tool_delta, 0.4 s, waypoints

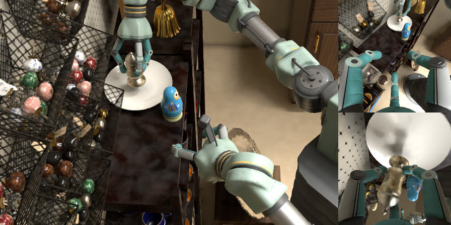R -176 1093 1018, -9 84 -54, 98 -2 -20, 41, tips 0 -30 146, 25 14 146, -25 14 145. L -9 975 660, -40 61 68, 60 -39 70, 65, tips 0 41 146, 35 -21 146, -35 -20 146. Camera 1176, -6 79 62, 100 7 0

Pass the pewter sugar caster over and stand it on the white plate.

R511499515500500500485t500506498i494496498m506496498 L500499500500500500501t500500500i499501500m501501500
